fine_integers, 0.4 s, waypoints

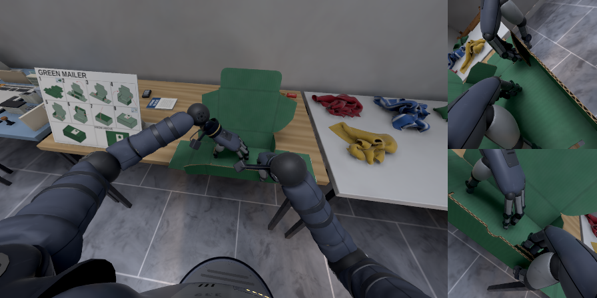R 442 -76 819, 0 0 -100, 100 8 0, 13, tips 15 35 123, 21 69 125, 4 59 125, -12 61 122, -27 64 109. L 520 42 795, 6 -3 -100, 9 100 -2, 96, tips 15 11 122, 21 -106 124, 4 -107 125, -12 -107 121, -28 -104 102. Base. Head 8 49. Camera 124 11 1302, 65 9 -75, 14 -99 0
44160,-7553,81929,21325,23026,8,1346,1506,3547,12323,2072,6856,12454,436,5931,12474,-1250,6150,12192,-2745,6353,10949,51974,4189,79507,1349,30753,-425,9600,1517,1067,12242,2120,-10581,12413,402,-10651,12537,-1211,-10657,12143,-2769,-10425,10204,0,0,0,1410,8508

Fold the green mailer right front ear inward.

44312,-7903,81822,21255,23099,17,1217,1527,3554,12317,2078,6929,12458,433,5920,12469,-1251,6124,12193,-2739,6338,10950,51815,4471,77881,1369,30929,-446,9600,1893,869,12301,2125,-10562,12420,413,-10638,12712,-1205,-10656,12140,-2769,-10422,10206,-1,-2,10,1382,8509
